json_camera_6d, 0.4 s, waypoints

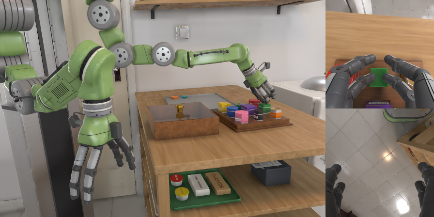R -127 154 582, 5 96 27, 49 -25 83, 126, tips 18 -74 147, 18 74 147, -18 74 147, -18 -74 147. L 464 -46 1151, 61 72 33, 22 25 -94, 13, tips 18 15 146, 18 -14 147, -18 -14 146, -18 13 145. Base. Camera 1226, -4 -96 -27
{"right": {"position": [-0.127, 0.154, 0.582], "rotation": [-0.870, -0.093, 0.483, 0.490, -0.254, 0.834], "gripper": 0.126, "thumb": [0.018, -0.074, 0.147], "index": [0.018, 0.074, 0.147], "middle": [-0.018, 0.074, 0.147], "ring": [-0.018, -0.074, 0.147]}, "left": {"position": [0.464, -0.046, 1.151], "rotation": [0.761, -0.649, -0.001, 0.217, 0.255, -0.942], "gripper": 0.013, "thumb": [0.018, 0.015, 0.146], "index": [0.018, -0.014, 0.147], "middle": [-0.018, -0.014, 0.146], "ring": [-0.018, 0.013, 0.145]}, "base": [0.000, 0.000, 0.000]}

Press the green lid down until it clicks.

{"right": {"position": [-0.123, 0.154, 0.582], "rotation": [-0.870, -0.095, 0.483, 0.490, -0.252, 0.834], "gripper": 0.126, "thumb": [0.018, -0.074, 0.147], "index": [0.018, 0.074, 0.147], "middle": [-0.018, 0.074, 0.147], "ring": [-0.018, -0.074, 0.147]}, "left": {"position": [0.464, -0.054, 1.150], "rotation": [0.771, -0.636, 0.005, 0.217, 0.255, -0.942], "gripper": 0.033, "thumb": [0.018, 0.027, 0.146], "index": [0.018, -0.026, 0.147], "middle": [-0.018, -0.031, 0.148], "ring": [-0.018, 0.034, 0.147]}, "base": [0.000, 0.000, 0.000]}
